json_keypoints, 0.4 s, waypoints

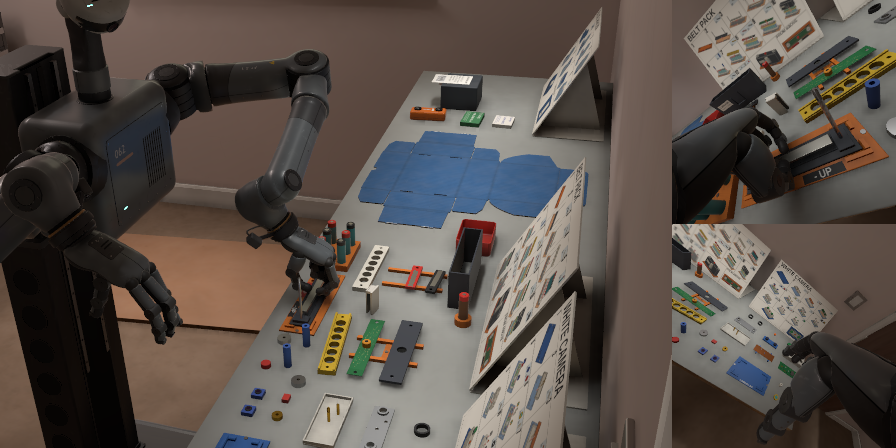R 381 -472 1110, 0 0 -100, 100 0 0, 96, tips 17 -13 122, 29 106 123, 6 107 125, -18 107 121. L 469 19 861, 0 -1 -100, -98 -22 0, 2, tips 17 -32 108, 25 -56 110, 6 -45 64, -14 -42 56. Base. Camera 983 -1344 1789, -29 83 -47, 95 31 -3
{"right": {"points": [381.5, -471.7, 1229.6, 323.4, -471.6, 1109.6, 439.4, -471.6, 1109.5], "thumb": [16.8, -12.7, 121.9], "index": [29.1, 106.0, 123.5], "middle": [5.6, 107.0, 124.6], "ring": [-18.0, 106.8, 121.1]}, "left": {"points": [469.4, 19.8, 981.1, 458.5, 16.7, 861.1, 480.0, 21.4, 861.1], "thumb": [16.9, -31.7, 107.7], "index": [24.7, -55.6, 109.7], "middle": [5.6, -44.9, 63.7], "ring": [-13.5, -42.5, 56.4]}, "base": [0.0, 0.0, 0.000]}

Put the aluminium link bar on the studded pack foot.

{"right": {"points": [381.4, -471.7, 1229.5, 323.4, -471.7, 1109.6, 439.4, -471.7, 1109.5]}, "left": {"points": [473.6, 19.9, 974.8, 460.2, 16.2, 855.2, 479.8, 20.5, 854.5], "thumb": [18.0, -37.8, 105.3], "index": [23.7, -48.9, 106.0], "middle": [5.6, -45.0, 63.6], "ring": [-13.4, -42.5, 56.3]}, "base": [0.2, 0.0, 0.000]}
